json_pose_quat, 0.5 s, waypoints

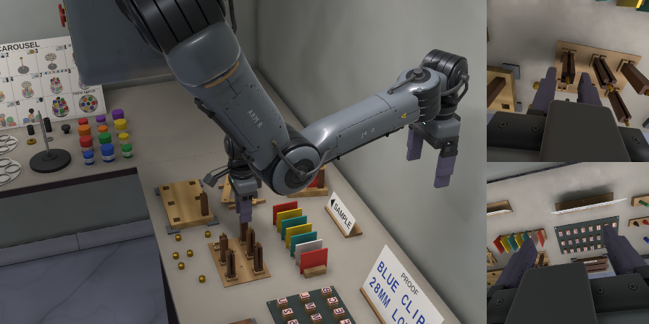R 546 -97 368, 0 0 -100, 0 -100 0, 94. L 248 220 96, 0 0 -100, 0 -100 0, 32. Base. Camera -82 -958 1035, 23 81 -54, 96 -29 -3
{"right": {"position": [0.546, -0.097, 0.368], "rotation": [0.000, -1.000, 0.000, 0.000], "gripper": 0.094}, "left": {"position": [0.248, 0.220, 0.096], "rotation": [0.001, 1.000, 0.000, 0.000], "gripper": 0.032}, "base": [0.000, 0.000, 0.000]}

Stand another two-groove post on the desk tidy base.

{"left": {"position": [0.248, 0.219, 0.073], "rotation": [0.000, 1.000, 0.000, 0.000], "gripper": 0.008}}
